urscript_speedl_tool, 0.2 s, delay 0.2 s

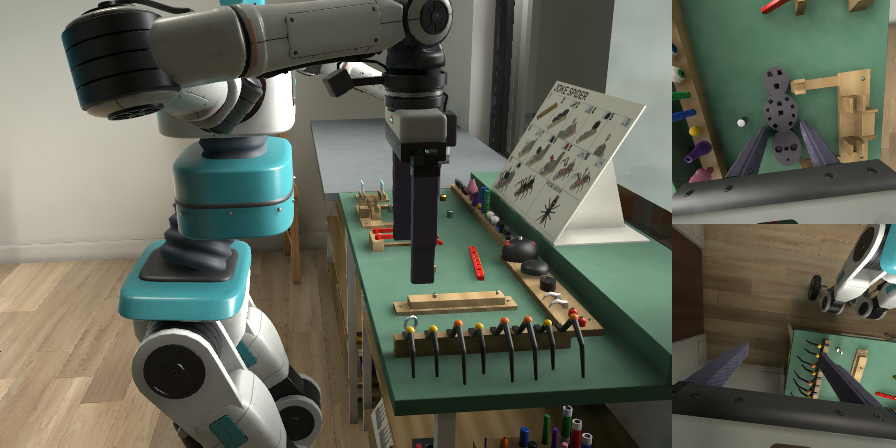R 82 272 728, 0 100 0, -5 0 100, 128. L 194 482 1566, 0 100 0, -100 0 -8, 60. Base. Camera 497, -1 31 95, 100 2 0

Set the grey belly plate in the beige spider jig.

speedl(in_tool([0.000, 0.000, 0.000, 0.00, 0.00, 0.00]), a=5) # right
rq_move(0) # right
speedl(in_tool([0.000, 0.000, 0.000, 0.00, 0.00, 0.00]), a=5) # left
rq_move(209) # left
set_base([0.000, 0.000, 0.00])
